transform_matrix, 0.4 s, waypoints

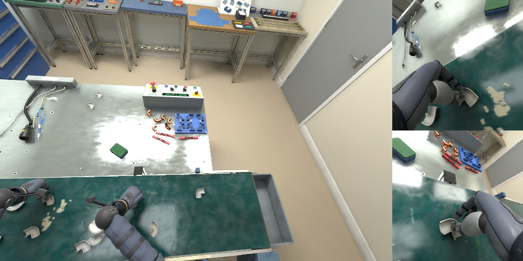R 663 -20 151, 0 0 -100, 89 -45 0, 0, tips 15 37 125, 16 56 126, 7 44 74, -10 40 66, -21 39 60. L 681 358 151, -22 -2 -97, -96 -18 22, 0, tips 15 -39 125, 17 -53 126, 6 -44 74, -10 -41 66, -22 -39 59. Base. Camera 492 -205 1011, 55 -13 -83, -4 -99 13
right matrix: 0.454 0.891 -0.001 0.663 0.891 -0.454 -0.001 -0.020 -0.001 -0.001 -1.000 0.151; gripper: 0.000; thumb: 0.015 0.037 0.125; index: 0.016 0.056 0.126; middle: 0.007 0.044 0.074; ring: -0.010 0.040 0.066; little: -0.021 0.039 0.060
left matrix: 0.180 -0.958 -0.224 0.681 -0.983 -0.181 -0.018 0.358 -0.023 0.223 -0.975 0.151; gripper: 0.000; thumb: 0.015 -0.039 0.125; index: 0.017 -0.053 0.126; middle: 0.006 -0.044 0.074; ring: -0.010 -0.041 0.066; little: -0.022 -0.039 0.059
base: 0.000 0.000 0.000

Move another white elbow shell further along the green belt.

right matrix: 0.454 0.891 -0.002 0.663 0.891 -0.454 -0.002 -0.021 -0.002 -0.001 -1.000 0.151; thumb: 0.015 0.043 0.124; index: 0.017 0.050 0.125; middle: 0.007 0.044 0.071; ring: -0.010 0.040 0.063; little: -0.021 0.039 0.057
left matrix: 0.163 -0.961 -0.224 0.678 -0.986 -0.164 -0.014 0.353 -0.023 0.224 -0.974 0.169; thumb: 0.015 -0.045 0.122; index: 0.018 -0.048 0.124; middle: 0.006 -0.044 0.070; ring: -0.010 -0.041 0.063; little: -0.021 -0.039 0.056
